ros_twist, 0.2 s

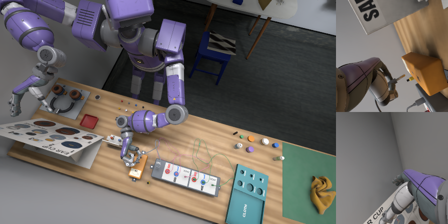R 529 -230 388, 73 27 -63, 44 -89 12, 96, tips 15 -12 123, 21 106 124, 4 106 125, -13 107 122. L 584 177 115, 40 90 -19, -91 41 -1, 2, tips 19 -34 106, 19 -57 108, 6 -45 63, -10 -43 55. Base. Camera 615 303 961, -38 -6 -92, -27 96 5

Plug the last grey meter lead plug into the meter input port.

right_twist: {linear: {x: 0.000, y: 0.000, z: 0.000}, angular: {x: 0.00, y: 0.00, z: 0.00}}
right_gripper: {position: 0.096}
right_thumb: {thumb_x: 0.000, thumb_y: 0.000, thumb_z: 0.000}
right_index: {index_x: 0.000, index_y: 0.000, index_z: 0.000}
right_middle: {middle_x: 0.000, middle_y: 0.000, middle_z: 0.000}
right_ring: {ring_x: 0.000, ring_y: 0.000, ring_z: 0.000}
left_twist: {linear: {x: -0.001, y: 0.001, z: -0.031}, angular: {x: 0.07, y: 0.19, z: 0.00}}
left_gripper: {position: 0.000}
left_thumb: {thumb_x: 0.000, thumb_y: 0.000, thumb_z: 0.000}
left_index: {index_x: 0.000, index_y: 0.000, index_z: 0.000}
left_middle: {middle_x: 0.000, middle_y: 0.000, middle_z: 0.000}
left_ring: {ring_x: 0.000, ring_y: 0.000, ring_z: 0.000}
cmd_vel: {linear: {x: 0.000, y: 0.000}, angular: {z: 0.00}}
